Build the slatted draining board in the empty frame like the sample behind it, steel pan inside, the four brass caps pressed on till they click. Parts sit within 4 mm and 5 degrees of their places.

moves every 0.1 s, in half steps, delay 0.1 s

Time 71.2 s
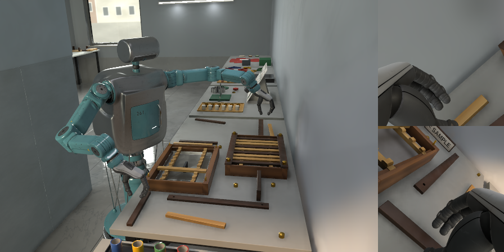C519 R442662517500600500598500482031t515524624i524570625m506570625e368624568 L606643701500600500402500517026t515474625i524433625m507433625e531595759

L537498538e503492496
L519498520
L507498505
L500500502502498500500
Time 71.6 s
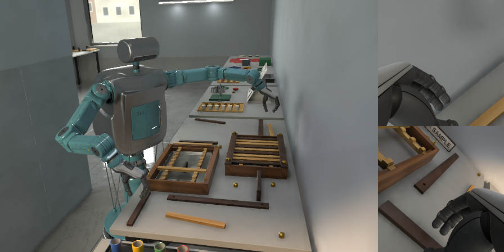C519 R442662516500600500598500482031t515524624i524570625m506570625e368624568 L612642708500600499401500516026t515474625i524433625m507433625e531594759

hold
L500500498500500500500
hold
R502502500
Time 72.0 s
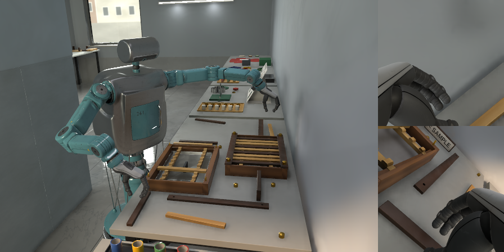C519 R442662516500600500598500482031t515524624i524570625m506570625e368624568 L612642708500600500401500515026t515474625i524433625m507433625e532594758

R511516498
R519532498
R517540497
R511538498498500500500
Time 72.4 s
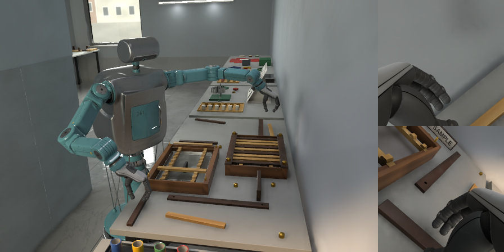C519 R445668516500600500598500482031t515524624i524570625m506570625e371627568 L612642708500600500401500515026t515474625i524433625m507433625e532594758

R504532499
R502522500
R500510500
hold
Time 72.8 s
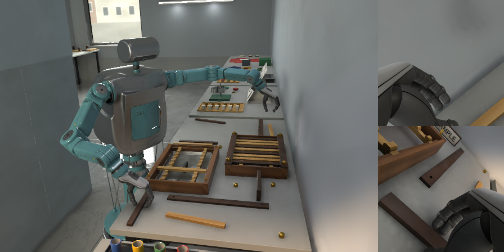C519 R446673516500600499598500482031t515524624i524570625m506570625e372629569 L612642708500600500401500515026t515474625i524433625m507433625e532594758

hold
Rt500502500i500498500m500497500
Rt500505500i500496500m500495500
Rm500495500
Rt500504500i500496500m500495500
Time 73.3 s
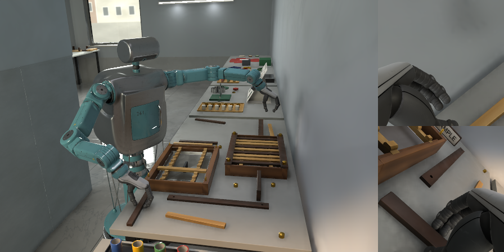C519 R446673516500600499598500482023t515528624i524566625m506566625e372629569 L612642708500600500401500515026t515474625i524433625m507433625e532594758

Rt500503500i500496500m500495500
Rt500503500i500496500m500495500
Rt500499500i500496500m500500499
Rt500503499i499500500m500498499
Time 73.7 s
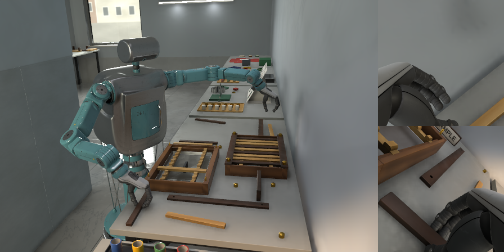C519 R446673516500600499598500482020t515528624i524563625m506563625e372629569 L612642708500600500401500515026t515474625i524433625m507433625e531594758

Rt501508498i499498499m500496498
Rt501514497i499496499m500494498
Rt501513496i499495498m500493497
R500496500i499494498
R500492500
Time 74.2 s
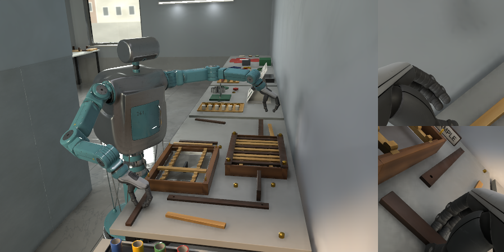C519 R446673516500600499598500482017t515530624i524563625m506562625e372629569 L612642708500600500401500515026t515474625i524433625m507433625e532594758

R500484500t501512497
R500476500
R500470500
R502468500
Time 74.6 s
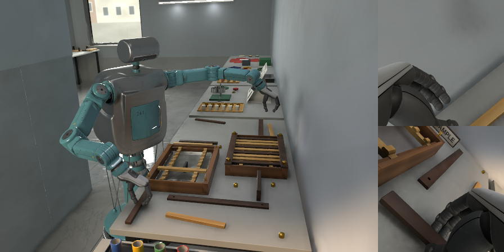C519 R446669516500600499598500482017t515530624i523563625m507562625e372627568 L612642708500600500401500515026t515474625i524433625m507433625e532594758

R500480500
hold
hold
R502476502
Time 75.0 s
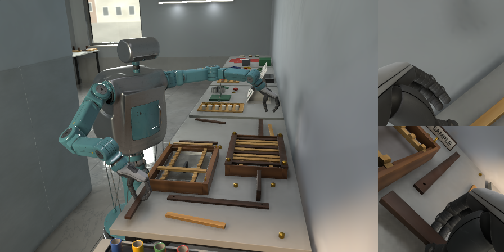C519 R446666516500600499598500482017t515530624i523563625m507562625e372626568 L612642708500600500401500515026t515474625i524433625m507433625e532594758

R505454507500498500500
R515444525500490500500
R524448543502480500500
R529460548500470500500
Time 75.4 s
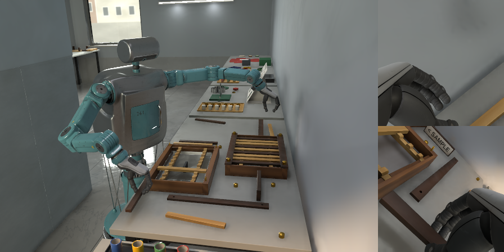C519 R449655521500600500599500489017t515530624i523563625m507562625e372623566 L612642708500600500401500515026t515474625i524433625m507433625e531594758

R530472546500464500500
R528480546500460500500
R528484546502460500500
R527488548502462500500
